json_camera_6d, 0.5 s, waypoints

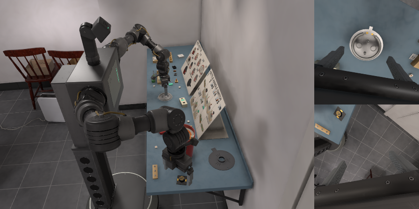R 83 279 1069, 8 79 61, 72 38 -58, 110. L 57 -114 2038, 8 79 61, -17 -59 79, 110. Base. Camera 1219, -7 -79 -61
{"right": {"position": [0.083, 0.279, 1.069], "rotation": [0.688, -0.482, 0.543, 0.722, 0.377, -0.580], "gripper": 0.110}, "left": {"position": [0.057, -0.114, 2.038], "rotation": [-0.983, 0.163, -0.087, -0.168, -0.589, 0.790], "gripper": 0.110}, "base": [0.000, 0.000, 0.000]}

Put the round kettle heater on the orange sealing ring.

{"right": {"position": [0.083, 0.279, 1.070], "rotation": [0.688, -0.482, 0.543, 0.722, 0.377, -0.580], "gripper": 0.110}, "left": {"position": [0.062, -0.072, 2.070], "rotation": [-0.983, 0.159, -0.090, -0.168, -0.590, 0.790], "gripper": 0.086}, "base": [0.000, 0.000, 0.000]}
